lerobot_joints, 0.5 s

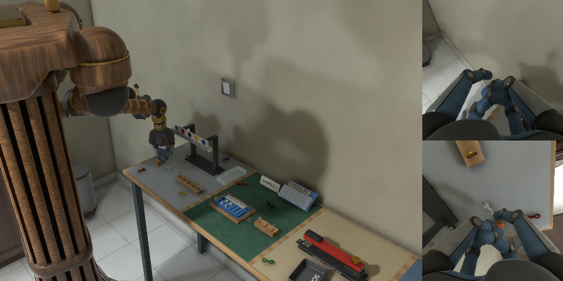R joints -95 69 107 76 -71 -66 -112, 459 320 58, 5 4 -100, -58 81 0, 0, tips 0 19 149, 15 0 179, 0 -23 111, -15 0 179. L joints -59 -48 62 126 2 -68 -139, 520 607 175, 57 48 -67, 69 16 70, 0, tips 0 -20 148, 15 0 179, 0 23 110, -15 0 179. Torso joints 509. Base. Camera -164 -1242 1059, 43 76 -48, 86 -50 -2
{"right_j1.pos": -95.5, "right_j2.pos": 69.2, "right_j3.pos": 106.7, "right_j4.pos": 75.5, "right_j5.pos": -71.1, "right_j6.pos": -65.9, "right_j7.pos": -112.4, "right_grip.pos": 0, "right_thumb_x.pos": 0.0, "right_thumb_y.pos": 19.2, "right_thumb_z.pos": 148.9, "right_index_x.pos": 15.4, "right_index_y.pos": 0.0, "right_index_z.pos": 178.9, "right_middle_x.pos": 0.0, "right_middle_y.pos": -22.6, "right_middle_z.pos": 111.3, "right_ring_x.pos": -14.8, "right_ring_y.pos": -0.1, "right_ring_z.pos": 178.9, "left_j1.pos": -59.4, "left_j2.pos": -48.4, "left_j3.pos": 62.1, "left_j4.pos": 125.7, "left_j5.pos": 1.6, "left_j6.pos": -67.9, "left_j7.pos": -139.4, "left_grip.pos": 0, "left_thumb_x.pos": 0.0, "left_thumb_y.pos": -19.6, "left_thumb_z.pos": 148.2, "left_index_x.pos": 14.6, "left_index_y.pos": 0.3, "left_index_z.pos": 178.8, "left_middle_x.pos": 0.0, "left_middle_y.pos": 23.3, "left_middle_z.pos": 109.8, "left_ring_x.pos": -14.8, "left_ring_y.pos": -0.1, "left_ring_z.pos": 179.1, "t1.pos": 509.4, "forward.pos": 0.0, "left.pos": 0.0, "turn_left.pos": 0.0}

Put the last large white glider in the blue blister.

{"right_j1.pos": -94.3, "right_j2.pos": 66.8, "right_j3.pos": 106.8, "right_j4.pos": 71.9, "right_j5.pos": -70.0, "right_j6.pos": -64.2, "right_j7.pos": -110.8, "right_grip.pos": 0, "right_thumb_x.pos": 0.0, "right_thumb_y.pos": 26.2, "right_thumb_z.pos": 139.9, "right_index_x.pos": 15.0, "right_index_y.pos": 0.0, "right_index_z.pos": 178.8, "right_middle_x.pos": 0.0, "right_middle_y.pos": -25.5, "right_middle_z.pos": 112.4, "right_ring_x.pos": -14.6, "right_ring_y.pos": -0.1, "right_ring_z.pos": 179.4, "left_j1.pos": -59.4, "left_j2.pos": -48.4, "left_j3.pos": 62.1, "left_j4.pos": 125.7, "left_j5.pos": 1.6, "left_j6.pos": -67.9, "left_j7.pos": -139.4, "left_grip.pos": 0, "left_thumb_x.pos": 0.0, "left_thumb_y.pos": -26.7, "left_thumb_z.pos": 139.5, "left_index_x.pos": 14.5, "left_index_y.pos": 0.4, "left_index_z.pos": 178.8, "left_middle_x.pos": 0.0, "left_middle_y.pos": 25.8, "left_middle_z.pos": 113.0, "left_ring_x.pos": -14.7, "left_ring_y.pos": -0.1, "left_ring_z.pos": 178.6, "t1.pos": 509.4, "forward.pos": 0.0, "left.pos": 0.0, "turn_left.pos": 0.0}
